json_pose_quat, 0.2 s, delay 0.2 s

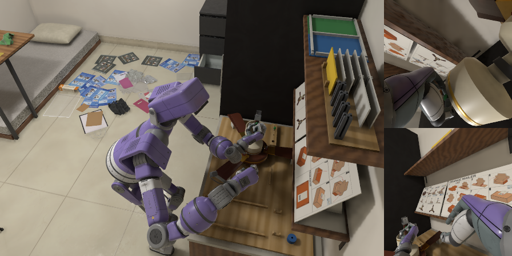R 494 -145 1169, 3 82 -57, 85 27 44, 11, tips 15 28 124, 15 65 125, 7 44 74, -10 40 66. L 515 251 1068, -5 93 35, -96 5 -26, 3, tips 18 -34 106, 19 -58 108, 7 -45 62, -10 -43 56. Base. Camera 454 -946 2181, -17 69 -71, 97 23 -1
{"right": {"position": [0.494, -0.145, 1.169], "rotation": [0.214, -0.440, -0.769, -0.411], "gripper": 0.011, "thumb": [0.015, 0.028, 0.124], "index": [0.015, 0.065, 0.125], "middle": [0.007, 0.044, 0.074], "ring": [-0.010, 0.040, 0.066]}, "left": {"position": [0.515, 0.251, 1.068], "rotation": [0.645, -0.462, 0.331, 0.511], "gripper": 0.003, "thumb": [0.018, -0.034, 0.106], "index": [0.019, -0.058, 0.108], "middle": [0.007, -0.045, 0.062], "ring": [-0.010, -0.043, 0.056]}, "base": [0.000, 0.000, 0.000]}

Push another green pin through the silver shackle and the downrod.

{"right": {"ring": [-0.010, 0.041, 0.065]}, "left": {"position": [0.515, 0.255, 1.068], "gripper": 0.000, "thumb": [0.017, -0.036, 0.105], "index": [0.020, -0.053, 0.105], "middle": [0.007, -0.045, 0.063], "ring": [-0.010, -0.042, 0.056]}}
